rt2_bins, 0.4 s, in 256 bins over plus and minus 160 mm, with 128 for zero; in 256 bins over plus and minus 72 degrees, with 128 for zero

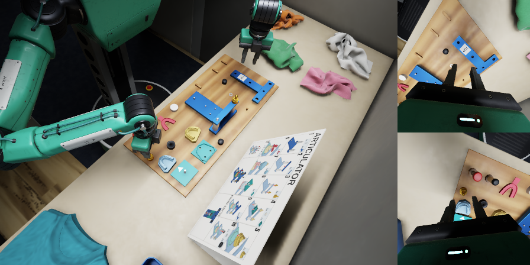R 502 -292 891, 0 0 -100, -50 87 0, 41. L 548 214 952, 0 0 -100, 82 57 0, 33. Base. Camera 805 -487 1612, -26 42 -87, 77 63 7

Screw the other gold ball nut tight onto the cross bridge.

0 128 129 126 128 128 129 159 119 152 128 129 127 175 178 128 128 128
